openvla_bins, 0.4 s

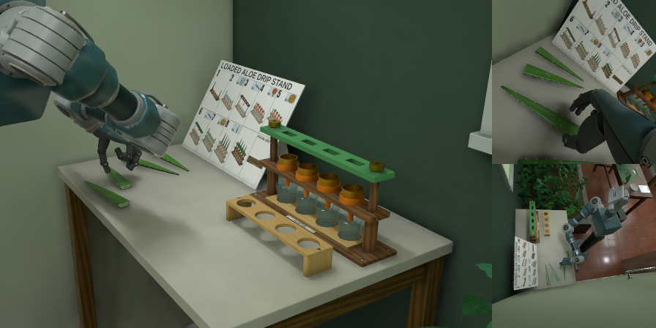R -339 7 1537, 0 94 34, 87 -16 46, 44, tips 15 17 124, 24 76 125, 6 76 125, -10 40 66, -21 39 60. Base. Camera 595, 1 -94 -35

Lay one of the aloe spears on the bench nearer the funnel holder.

129 130 129 128 128 128 119 128 128 128 128 128 128 128 128 128 128 128 128 128 128 128 128 128 128
